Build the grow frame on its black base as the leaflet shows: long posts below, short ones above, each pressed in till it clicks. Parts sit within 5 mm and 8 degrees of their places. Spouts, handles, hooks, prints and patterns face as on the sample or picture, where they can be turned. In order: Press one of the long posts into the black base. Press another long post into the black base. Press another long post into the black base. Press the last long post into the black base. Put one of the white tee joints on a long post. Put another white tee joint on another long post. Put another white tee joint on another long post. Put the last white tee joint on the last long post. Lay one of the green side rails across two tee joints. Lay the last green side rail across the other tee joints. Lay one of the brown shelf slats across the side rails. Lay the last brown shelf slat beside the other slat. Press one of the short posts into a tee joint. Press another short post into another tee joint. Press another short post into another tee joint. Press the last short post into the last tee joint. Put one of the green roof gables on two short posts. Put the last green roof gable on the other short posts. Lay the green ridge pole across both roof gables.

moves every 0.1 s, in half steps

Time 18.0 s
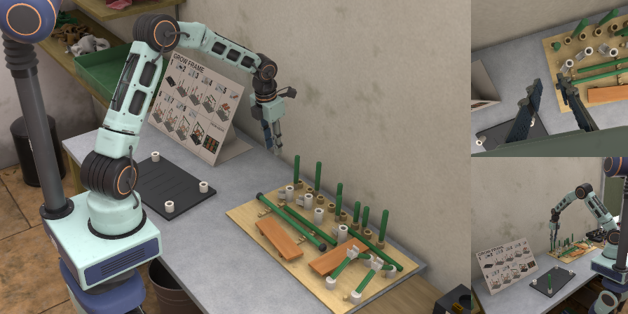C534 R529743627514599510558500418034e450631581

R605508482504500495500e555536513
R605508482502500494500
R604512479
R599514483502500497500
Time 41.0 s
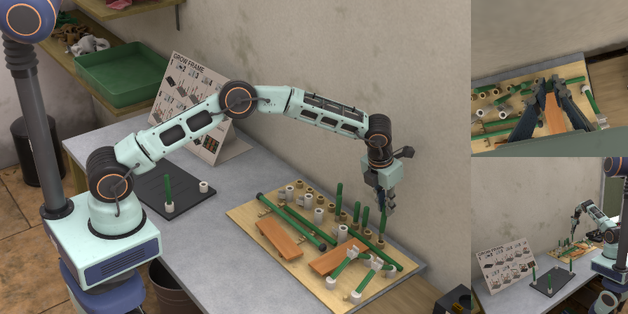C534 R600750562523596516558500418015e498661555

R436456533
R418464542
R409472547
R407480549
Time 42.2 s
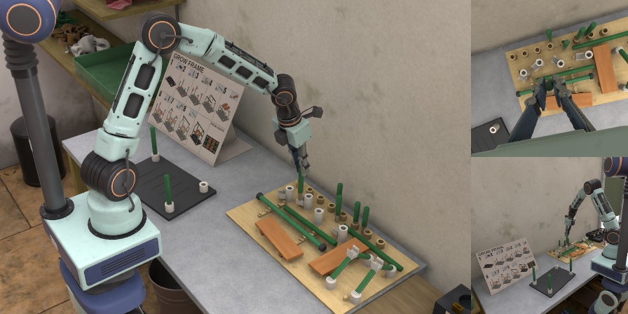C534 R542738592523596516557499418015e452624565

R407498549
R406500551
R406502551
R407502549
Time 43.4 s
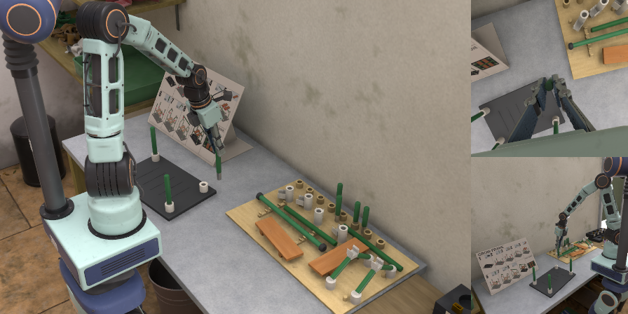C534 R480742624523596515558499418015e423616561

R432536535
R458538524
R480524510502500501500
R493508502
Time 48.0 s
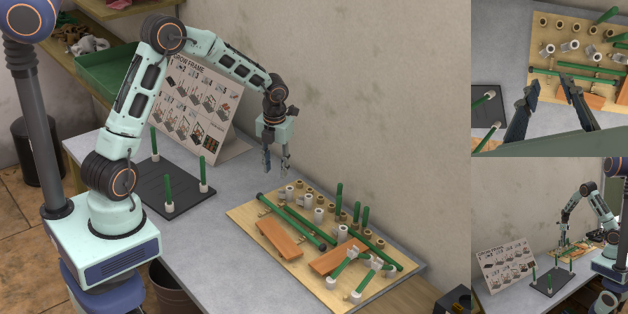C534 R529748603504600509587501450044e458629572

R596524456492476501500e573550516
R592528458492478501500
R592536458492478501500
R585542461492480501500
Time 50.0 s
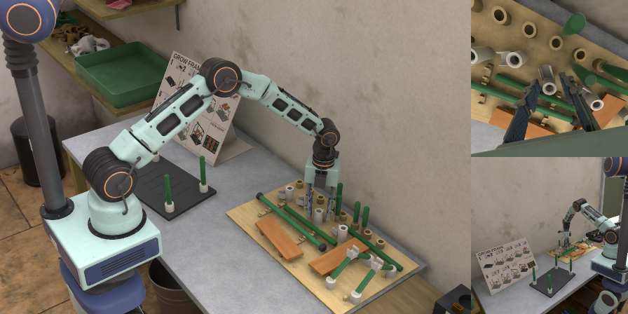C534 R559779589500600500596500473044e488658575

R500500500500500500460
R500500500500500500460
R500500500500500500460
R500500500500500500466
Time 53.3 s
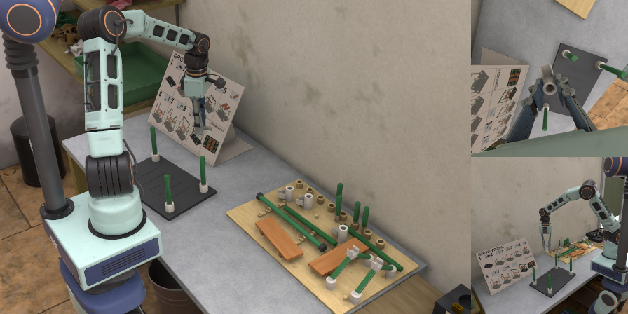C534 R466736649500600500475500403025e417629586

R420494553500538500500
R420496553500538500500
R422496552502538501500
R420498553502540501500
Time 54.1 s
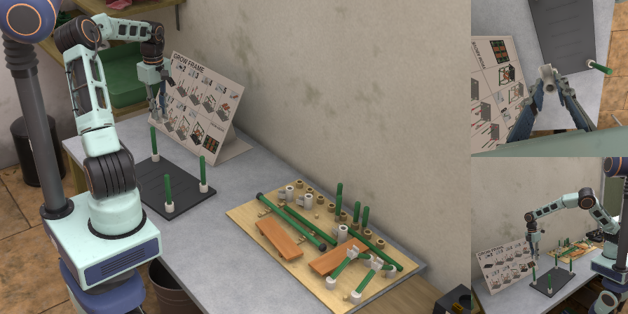C534 R430737673500600499430500429025e398639595

R453532530502510501500
R479524515
hold
hold
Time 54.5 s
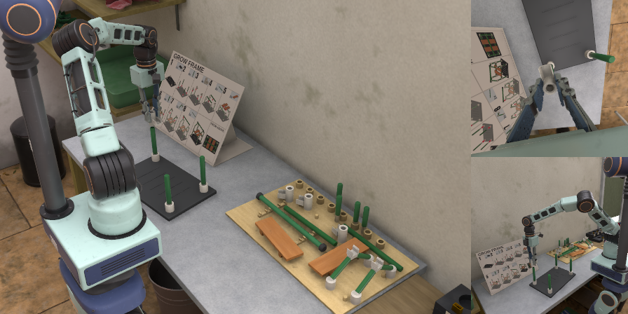C534 R425741675500600500427500431025e396643598

hold
R500514497500498500500e490504500
R498528493
R496536495
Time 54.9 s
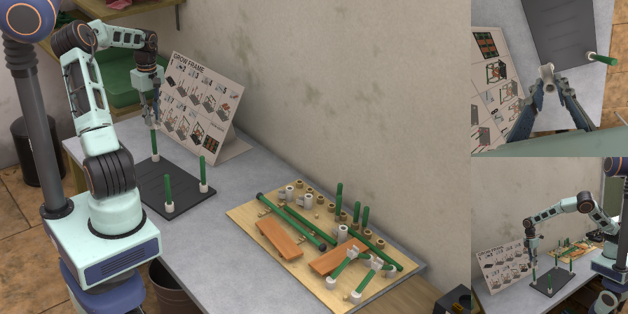C534 R425745674500600500428500431025e395643598

R498534499
R501538498
R501544498
R500542500
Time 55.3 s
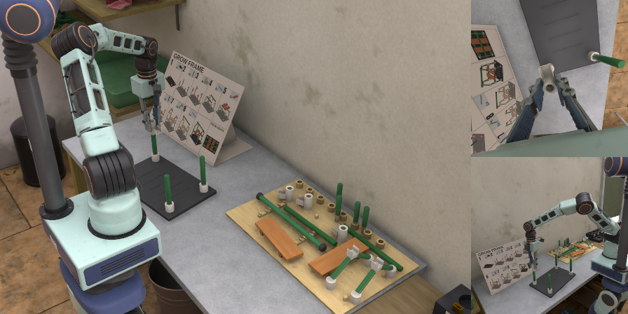C534 R425750674500600501428500431025e394645600

R500548500
R500552500498500499500
hold
R501540498
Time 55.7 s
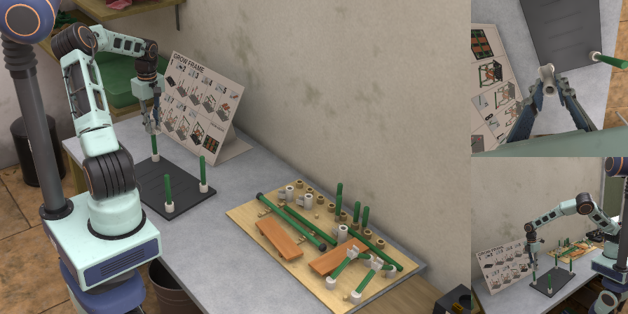C534 R425751674500600502428501431025e394646600

hold
R501536498
R501524498
R501510498
R501504498
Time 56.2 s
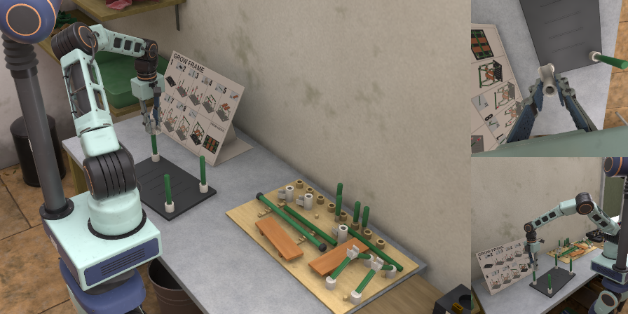C534 R425751674500600501428501431025e394645600

R501502498498500499514
R501500498498500499500
hold
hold
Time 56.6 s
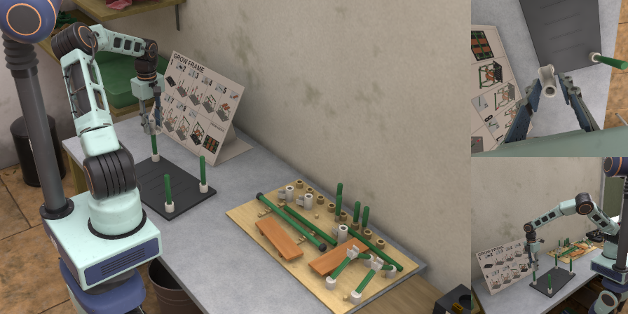C534 R425751674500600500428500431039e394645600

R500496500
R500472500
R502444501
R508438496
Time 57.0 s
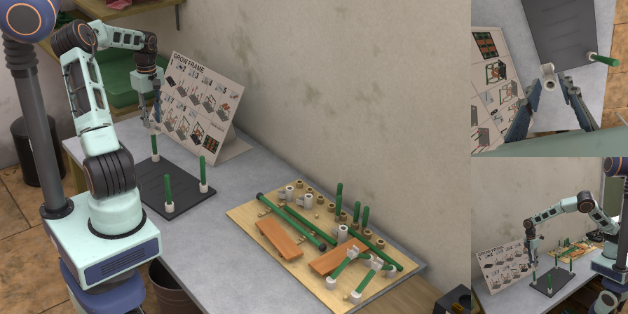C534 R426743674500600500428501430039e395643598

R517448490
R545466476
R573482461499498502505e525480486
R589496453499494502500
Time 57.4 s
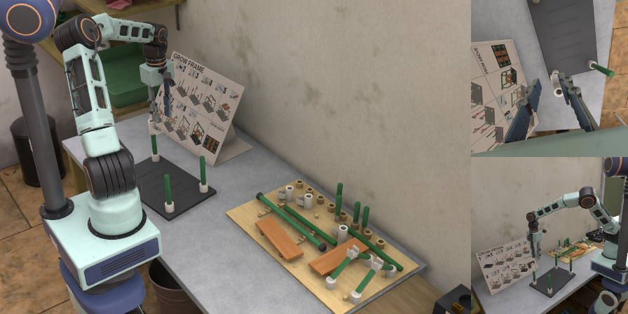C534 R437737668500600500429500430042e399638594

R594506449500494500500
R593512451500494500500
R594514449498494499500
R593516451498494499500
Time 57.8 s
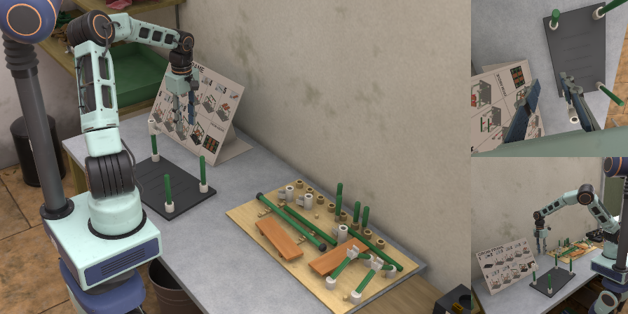C534 R458739657500600500432500426044e408634592

R594520449498492499500
R593522451500492500500
R590522452500494500500
R591522450500494500500e545508510
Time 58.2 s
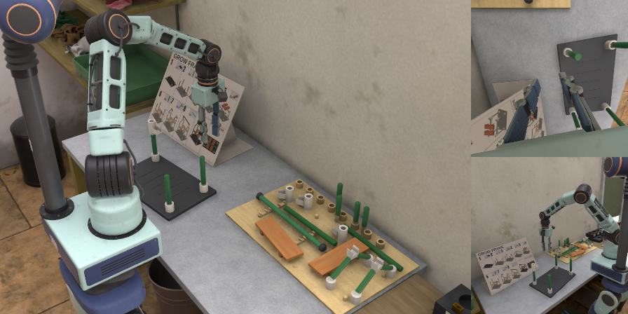C534 R478744646499600500437500423044e419634593

R593522451500494500500
R593524451500494497500
R591526453500494497500
R590526452500494500500
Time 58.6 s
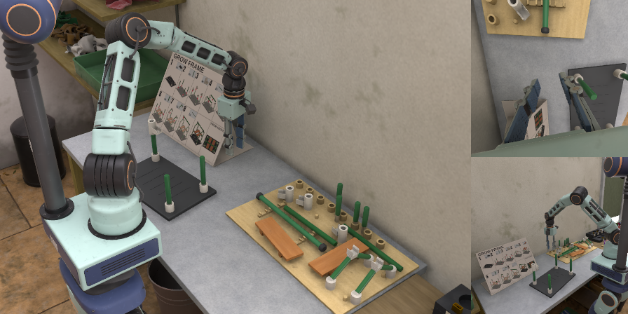C534 R498749636500600500440500420044e430637596

R591526453500494500500
R593526451501494498500
R591528450500492497500
R591530450498492499500
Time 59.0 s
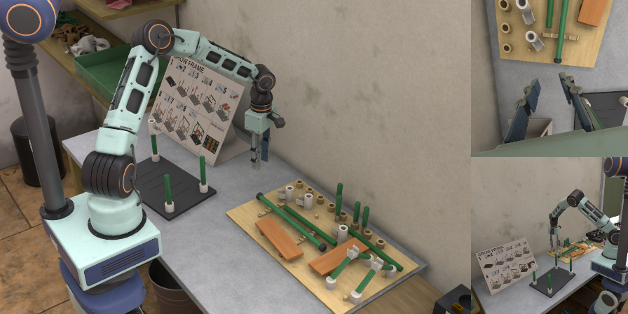C534 R519756625500600500445500417044e445642597

R591530453500494500500e568536502
R590530454501494498500e567538499
R590530452501494498500e569538493
R590534452501494498500
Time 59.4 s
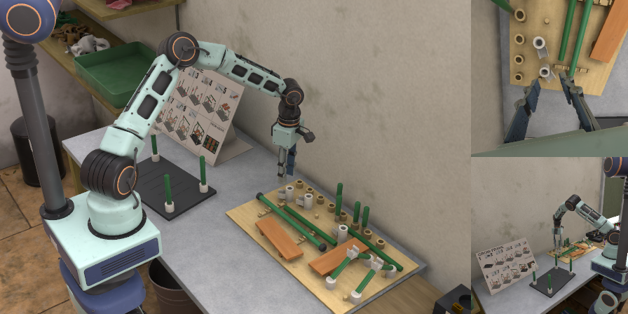C534 R539762614499600500449500414044e461650596

R586534454
R571532463498498499500
R552528473
R528518486501498498500
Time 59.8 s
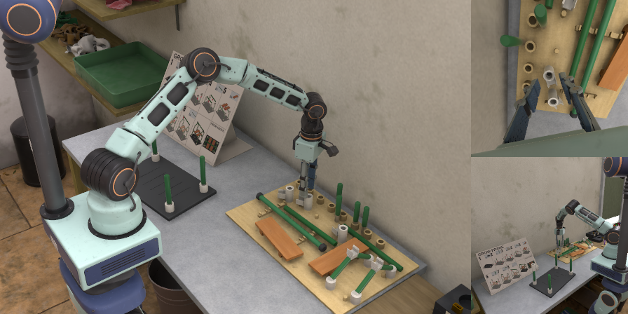C534 R553769607499600499450499413044e474660593

hold
hold
hold
hold
hold
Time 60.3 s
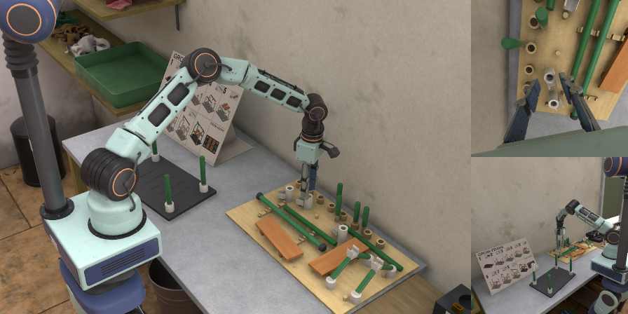C534 R553769607500600500451500413044e475660593

R501524498
R502546497
R502548497
R501536498
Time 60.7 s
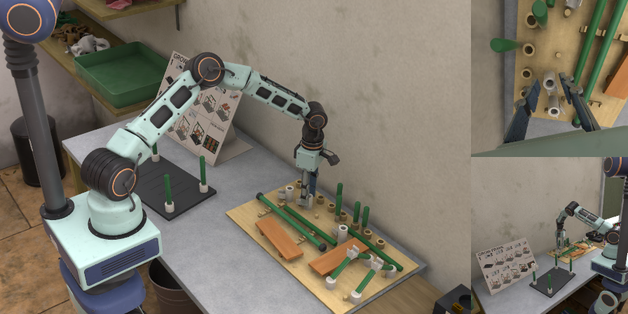C534 R553777606500600500451500413044e477664593

R500518500
hold
hold
R500500500500500500460
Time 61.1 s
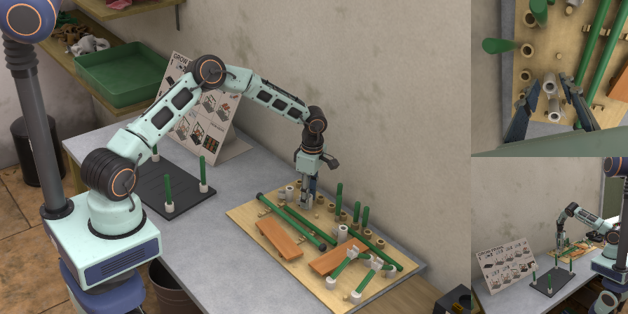C534 R553779606500600500451500413044e478665594

R500500500500500500460
R500500500500500500460
R500500500500500500467
hold
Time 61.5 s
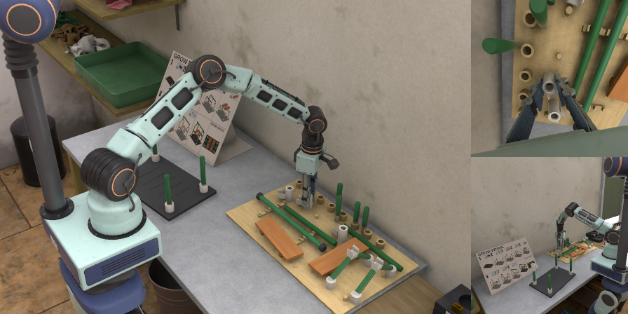C534 R553779606500600500451500413025e478665594

hold
hold
hold
R497472500
R493442502
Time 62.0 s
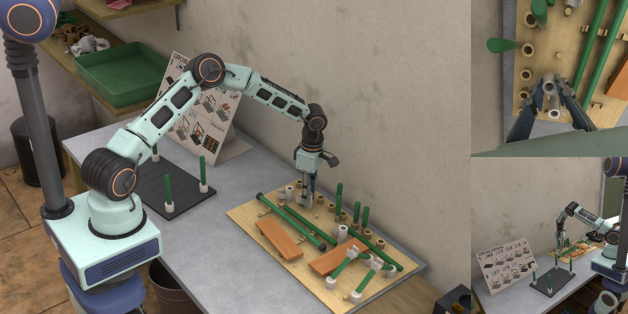C534 R553775606500600500451500413025e477664593

R475420507500504500500
R455418511500508500500e445444504
R438424517500508500500e433440508
R423436521499508502500e430442504
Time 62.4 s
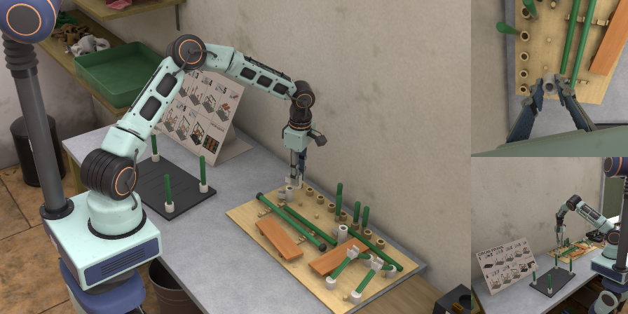C534 R542758609501600501446501416025e466651593

R417446522499510502500
R411454524499510502500
R408462525499510502500
R406468528499510502500
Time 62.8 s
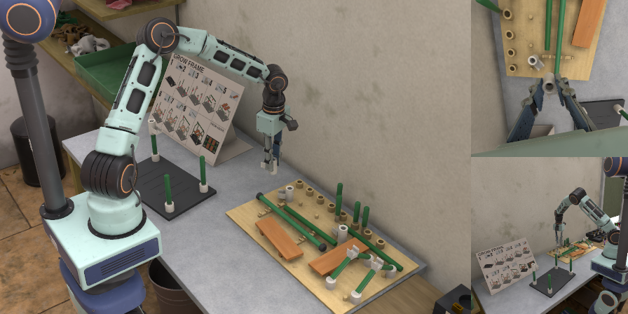C534 R523748615501600501440501420025e449639592

R406472528499508502500
R404474527499508502500
R404478527499510502500
R403482528499510502500
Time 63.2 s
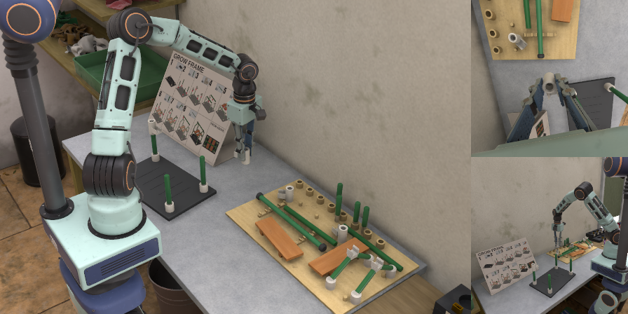C534 R501743621501600500434501424025e433630588

R403486528499510502500
R404488527499510502500e441482479
R401492527500508503500e442486478
R404496527499508502500
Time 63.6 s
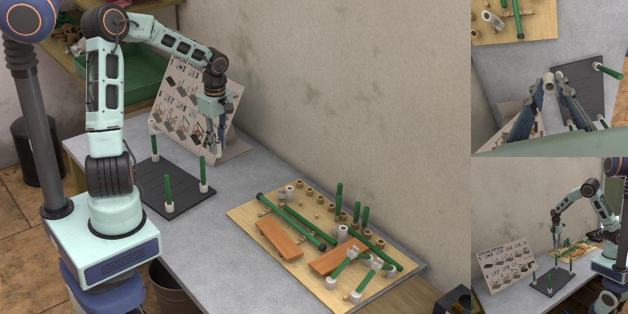C534 R480740626501600500430500429025e420626582

R422504522
R441510516
R469508509
R490502503502500501500
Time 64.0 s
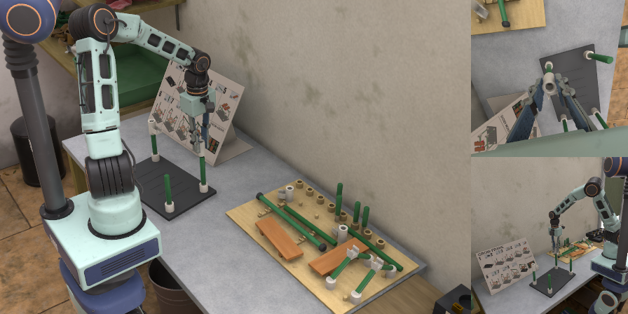C534 R469742629501600499428500430025e413625580

hold
hold
R502512501
R503524502500502500500
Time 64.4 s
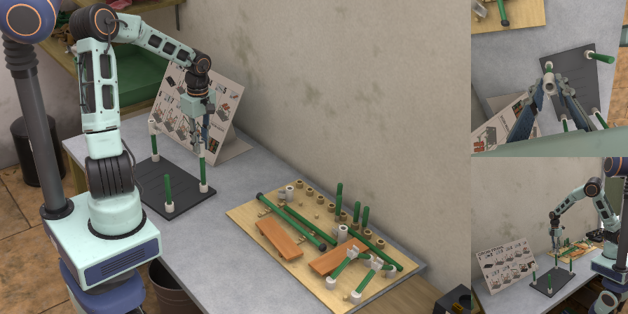C534 R469743629500600500428500430025e414625580

R503530502
R502530501
R500532500
R502534501
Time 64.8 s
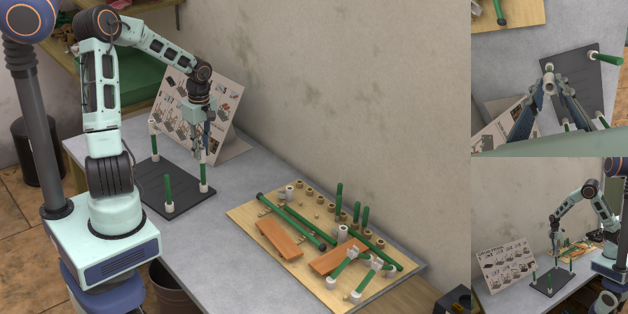C534 R470749629500600500428500431025e415627584

R500534503
R499536502
R499538502
hold
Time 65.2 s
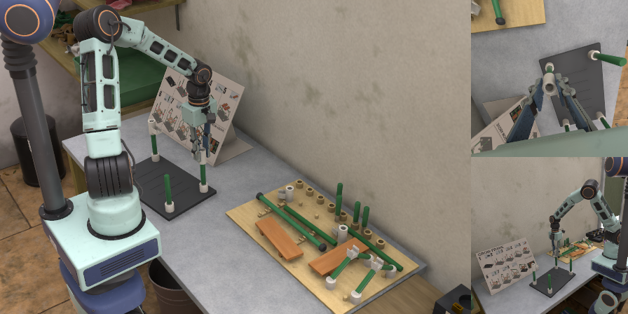C534 R470750629500600500428500431026e415628586

hold
hold
R502520501
R500508500
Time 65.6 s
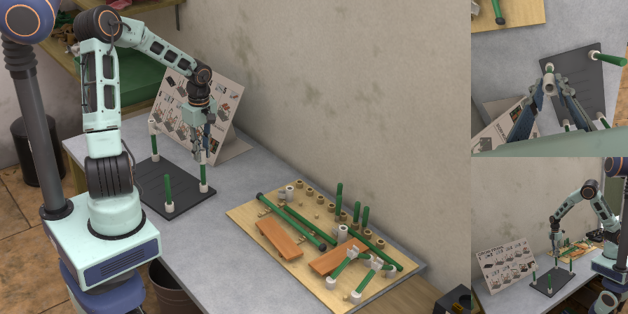C534 R470751629500600500428500431025e415628585

R500504500
R502502501500500500514
hold
R500500500
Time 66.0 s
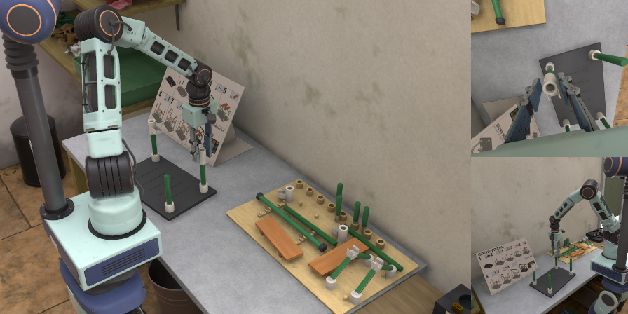C534 R470751630500600500428500431039e415628585

hold
R500494500
R500472500
R503448500
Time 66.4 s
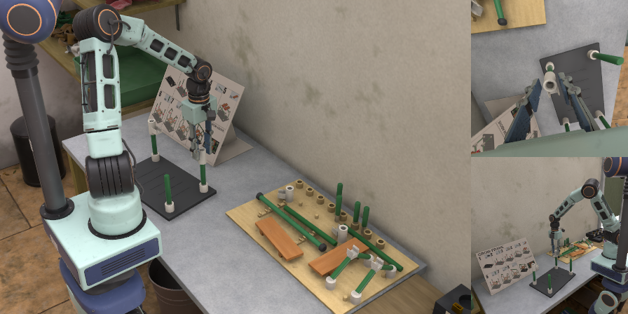C534 R470746630500600500428500431039e415627583

R519444494500496500500
R541454491500494500500
R571474487499488502500
R593494484499480502505
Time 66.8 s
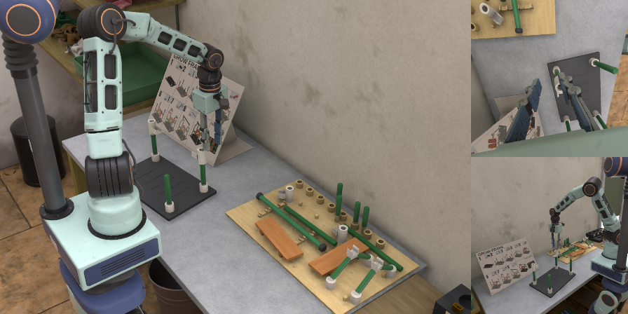C534 R481738627500600500433500426039e419625580

R602512483500476500500
R602520483500474500500
R599528480500474500500e562532538
R599534480501474498500
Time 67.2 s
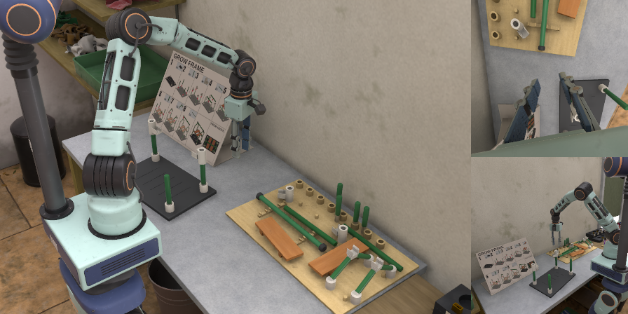C534 R504743623499600500449499414044e433631588

R596538483501474498500
R596542483500474497500
R593548484501476498500
R589552483501476498500
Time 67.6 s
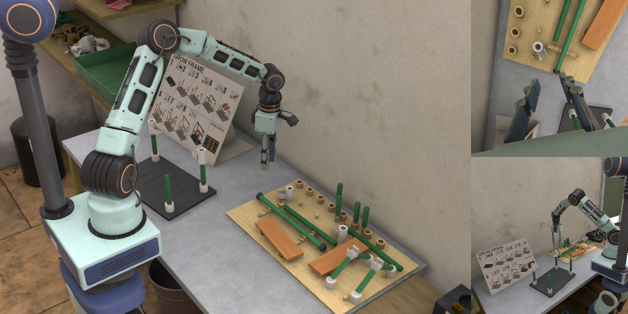C534 R524753620499600500466499406044e449640593

R583560484501476498500
R574566487501476498500
R553564492501484498500
R531554495501492498500
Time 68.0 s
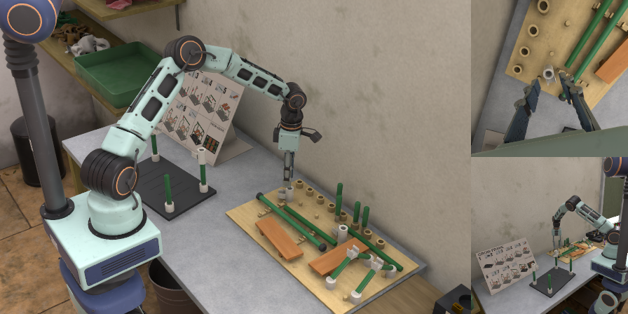C534 R538767617499600500480499402044e465652595

R513530499
R503510500
hold
hold
